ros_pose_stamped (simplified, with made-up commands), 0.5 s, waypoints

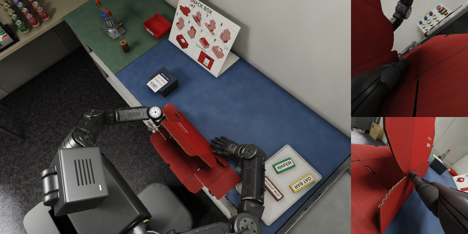R 523 -101 872, -10 7 -99, -10 99 8, 22, tips 54 86 58, 27 115 86, 5 127 87, -15 122 82, -34 103 71. L 418 120 806, -1 -46 -89, -21 87 -44, 24, tips 46 -87 62, 23 -120 82, 3 -128 86, -16 -122 82, -34 -103 71. Base. Camera 234 -277 1979, 20 40 -90, 75 -65 -12
right_pose: {position: {x: 0.5234, y: -0.1011, z: 0.8725}, orientation: {x: 0.053, y: -0.997, z: -0.036, w: 0.048}}
right_gripper: {position: 0.0222}
right_thumb: {thumb_x: 0.0539, thumb_y: 0.0865, thumb_z: 0.0577}
right_index: {index_x: 0.0266, index_y: 0.1151, index_z: 0.0862}
right_middle: {middle_x: 0.0049, middle_y: 0.1274, middle_z: 0.0872}
right_ring: {ring_x: -0.0147, ring_y: 0.1218, ring_z: 0.0819}
right_little: {little_x: -0.0340, little_y: 0.1034, little_z: 0.0712}
left_pose: {position: {x: 0.4184, y: 0.1200, z: 0.8064}, orientation: {x: 0.103, y: -0.967, z: 0.233, w: 0.029}}
left_gripper: {position: 0.0243}
left_thumb: {thumb_x: 0.0464, thumb_y: -0.0874, thumb_z: 0.0622}
left_index: {index_x: 0.0228, index_y: -0.1200, index_z: 0.0818}
left_middle: {middle_x: 0.0031, middle_y: -0.1285, middle_z: 0.0858}
left_ring: {ring_x: -0.0155, ring_y: -0.1220, ring_z: 0.0816}
left_little: {little_x: -0.0342, little_y: -0.1032, little_z: 0.0709}
base: {forward: 0.0000, left: 0.0000, turn_left: 0.000}

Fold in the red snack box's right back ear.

right_pose: {position: {x: 0.5400, y: -0.2033, z: 0.8466}, orientation: {x: 0.034, y: -0.999, z: 0.000, w: 0.002}}
right_gripper: {position: 0.0249}
right_thumb: {thumb_x: 0.0437, thumb_y: 0.0864, thumb_z: 0.0654}
right_index: {index_x: 0.0224, index_y: 0.1201, index_z: 0.0815}
right_middle: {middle_x: 0.0037, middle_y: 0.1281, middle_z: 0.0865}
right_ring: {ring_x: -0.0146, ring_y: 0.1216, ring_z: 0.0820}
left_pose: {position: {x: 0.4158, y: 0.1226, z: 0.7948}, orientation: {x: 0.109, y: -0.970, z: 0.211, w: 0.045}}
left_gripper: {position: 0.0218}
left_thumb: {thumb_x: 0.0464, thumb_y: -0.0874, thumb_z: 0.0621}
left_index: {index_x: 0.0228, index_y: -0.1199, index_z: 0.0819}
left_middle: {middle_x: 0.0047, middle_y: -0.1255, middle_z: 0.0898}
left_ring: {ring_x: -0.0163, ring_y: -0.1127, ring_z: 0.0905}
left_little: {little_x: -0.0341, little_y: -0.0932, little_z: 0.0800}
base: {forward: 0.0001, left: -0.0002, turn_left: 0.000}
